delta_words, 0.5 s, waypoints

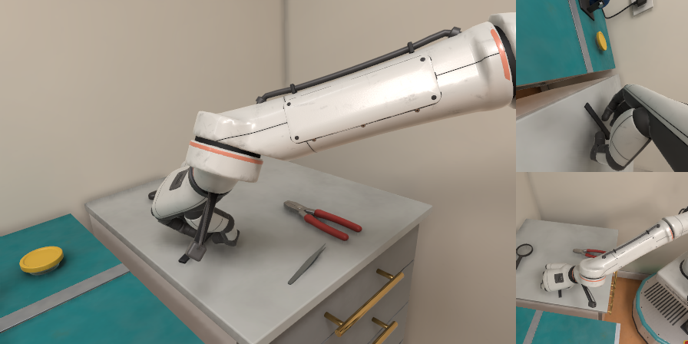R -103 355 583, 25 83 50, -90 0 44, 14, tips 24 41 155, 24 92 156, 9 61 105, -14 57 94, -31 56 85. Camera 364, -1 37 93, 100 4 0

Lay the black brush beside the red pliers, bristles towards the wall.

R right 0 close 11t500507500i500492500m500500500r500500500l500500500
